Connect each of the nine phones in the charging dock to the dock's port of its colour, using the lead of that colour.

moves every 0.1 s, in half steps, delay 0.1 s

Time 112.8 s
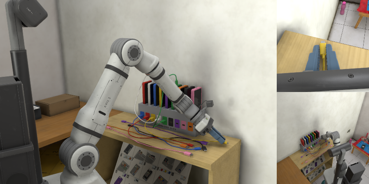C514 R588628532567569473464499407011e489525507

R400464440514502537500
R394464448514504540500
R388464459514506540500
R385462468514508540500
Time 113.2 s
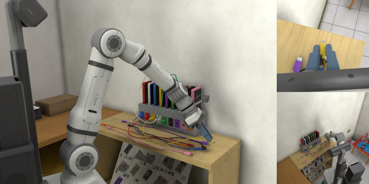C514 R571622522551583479464498407011e476518496

R382460478517508539500
R381458489517508539500
R379456499517508539500
R380454511515510538500
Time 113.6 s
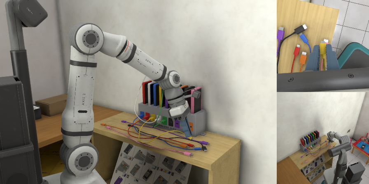C514 R548614517527595487460499408011e460514486

R381452521515510538500
R383448534515510538500
R388448545516510536500
R396446557516510534500
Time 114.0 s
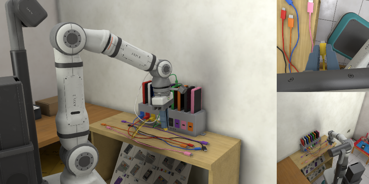C514 R524605521503600497454499411011e448513480

R401446567516510534500
R411444579517508532500
R422446587515508531500
R435446597514510528500
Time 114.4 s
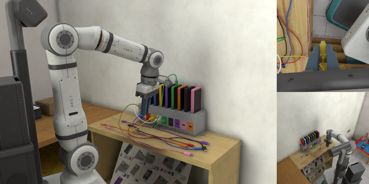C514 R503593536479597510449498414011e444513476

R446446605514510528500
R461448611514510524500
R476450614513508521500
R497454617514508519500
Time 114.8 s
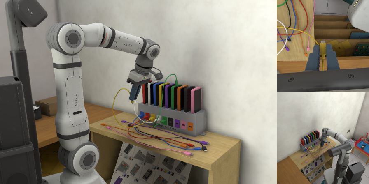C514 R494583553466592519445496417011e448513480

R513456617513508518500
R534462612514508517500
R547466609513508514500
R566472600512508511500
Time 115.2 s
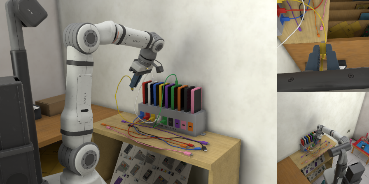C514 R497574578456584530440497420011e463515495

R578478591511508509500
R592486578510508506500
R600492567511510504500
R604498555512510502500
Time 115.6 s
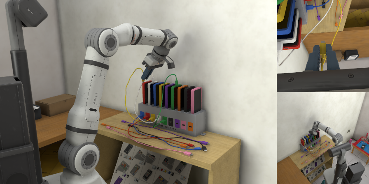C514 R514569596453580538437499423011e478522509

R603504545512510500500
R581508531509508496500
R554512518507506495500
R526508507505504496500
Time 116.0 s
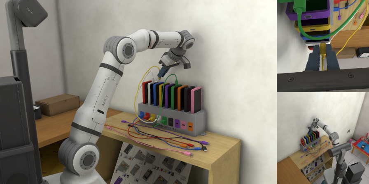C514 R532570604456577546432505427011e489528516

hold
hold
hold
hold
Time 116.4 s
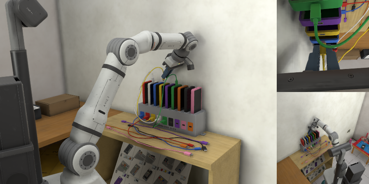C514 R534571604457577548431507428011e490529516

hold
R501504498503500504500
R504508497504500505500
R504514497504500505500
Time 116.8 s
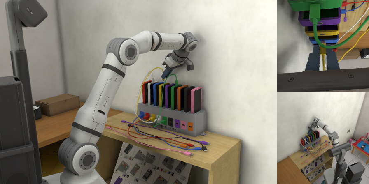C514 R534572604456576548431506428011e490529516

R503514499503500504500
R500514500
R501514498
R498512499499498502500
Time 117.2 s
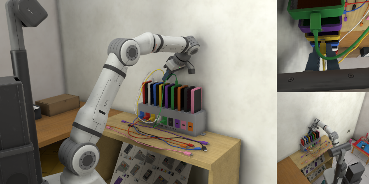C514 R535575604455574550431506428011e491529515

R498512499
R500518500497498501500
R498526499
R497530501496498500500
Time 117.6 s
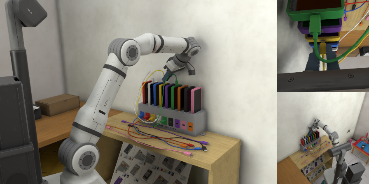C514 R535575604454573550431506427011e491529516

R498534503
R498536503
R499534502
R498530499
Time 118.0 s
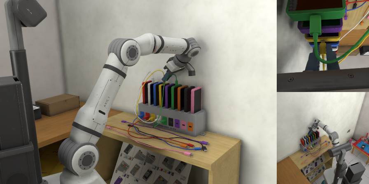C514 R535575604453572552431507428011e491529515

R500524500
R500522500
R499520502
R497520501
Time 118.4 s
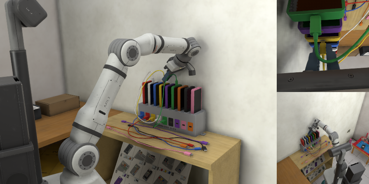C514 R535575604453573550432506427011e491529516

hold
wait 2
R500504500
R499488497
R498486499
